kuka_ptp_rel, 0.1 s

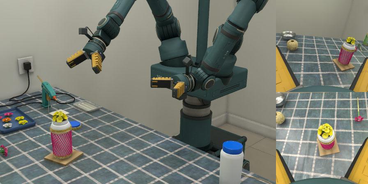R joints -39 51 -28 86 -64 5 -110, 738 35 308, 78 16 -61, 21 -98 1, 87. L joints 38 36 15 133 -35 -72 160, 570 270 252, 99 -16 0, -16 -99 0, 87. Torso joints 94. Camera 1468 1134 671, -64 -70 -33, -74 68 -1

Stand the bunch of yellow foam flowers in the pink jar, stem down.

END
